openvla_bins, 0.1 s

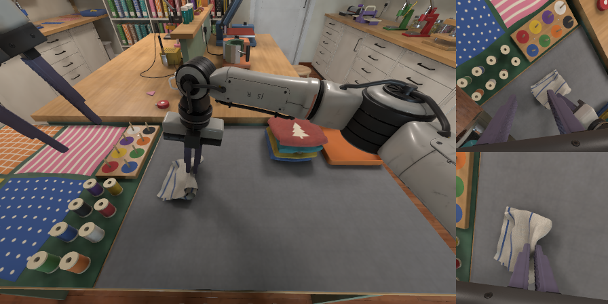R -103 45 487, -19 69 70, 98 12 15, 9. L -267 -38 297, 14 56 82, 48 -76 44, 59. Base. Head 0 46. Camera 1257, 0 -70 -72

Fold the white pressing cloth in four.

127 132 132 128 130 129 11 128 128 128 128 128 128 117 128 128 128 128 128
